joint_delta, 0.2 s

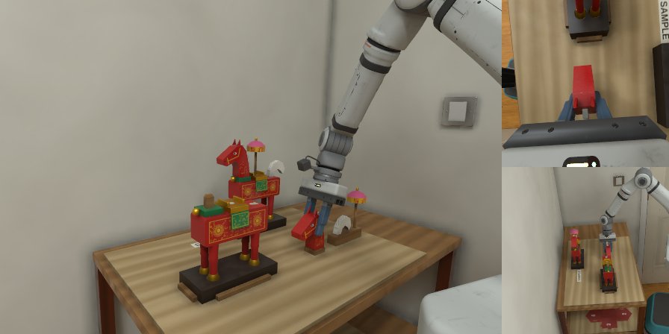R joints -1 41 108 28 40 -128, 556 79 894, -9 30 -95, 96 29 0, 31. Torso joints 554. Camera -80 515 1177, 91 -38 -17, -38 -92 2

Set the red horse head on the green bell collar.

R500478501489518514498
